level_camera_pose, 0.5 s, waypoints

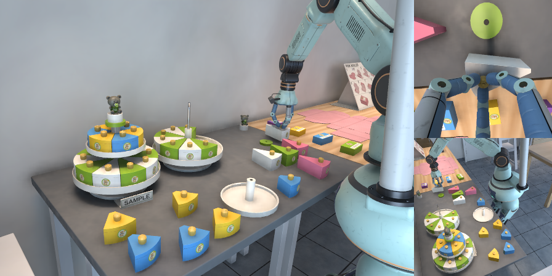R 337 382 1256, 0 100 0, -12 0 99, 12, tips 0 -13 146, 12 7 145, -12 7 146. Base. Camera 455, 2 34 94, 100 -5 0
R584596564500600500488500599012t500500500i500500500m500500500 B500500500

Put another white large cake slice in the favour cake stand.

R562588554500600500448500585000t500506498i493496497m507495496
